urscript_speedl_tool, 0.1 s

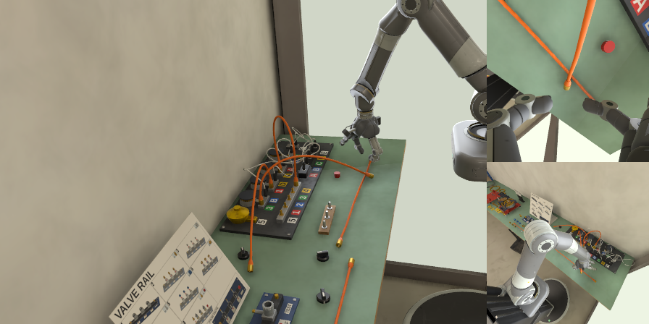R 376 907 1705, 3 100 6, -38 -5 92, 44, tips 0 -35 158, 30 125 157, 0 33 160, -30 124 157. Base. Camera 1019, -6 46 89, 99 12 0

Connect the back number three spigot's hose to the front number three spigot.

speedl(in_tool([-0.001, 0.008, 0.168, 0.03, -0.06, 0.15]), a=5)
rq_move(201)
set_thumb([0.000, 0.000, 0.000])
set_index([0.000, 0.000, 0.000])
set_middle([0.000, 0.000, 0.000])
set_ring([0.000, 0.000, 0.000])
set_base([0.000, 0.000, 0.00])
